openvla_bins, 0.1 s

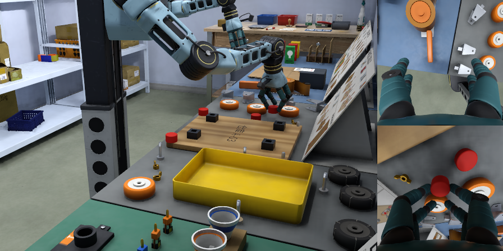R 313 -74 1449, 18 85 49, -74 -21 64, 29, tips 19 -22 131, 19 23 131, -19 16 130, -19 -15 129. L 224 -332 1751, 29 93 21, -24 28 -93, 112, tips 19 66 131, 19 -66 131, -19 -66 131, -19 66 131. Base. Camera 1316, -1 -94 -34

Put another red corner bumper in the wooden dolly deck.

133 127 117 128 135 130 31 128 128 128 128 128 128 128 128 128 128 128 128 128 128 128 128 128 128 255 128 128 128 128 128 128 128 128 128 128 128 128 128 128 128
